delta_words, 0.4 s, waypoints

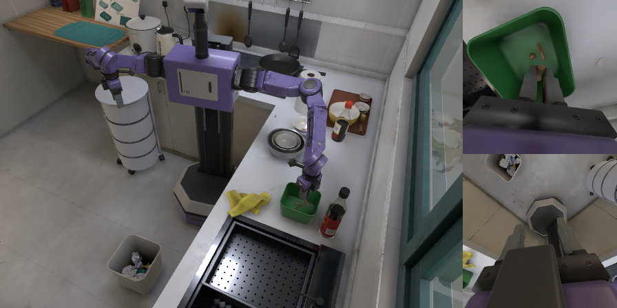R -497 823 1164, 0 100 0, -50 0 86, 60. L 321 1023 796, 0 100 0, 81 0 58, 15. Base. Camera 1899, 1 70 71, 100 -2 0

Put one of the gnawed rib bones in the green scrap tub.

R right 0 L right 1 down 48 tipaway 0 close 6 B500500500
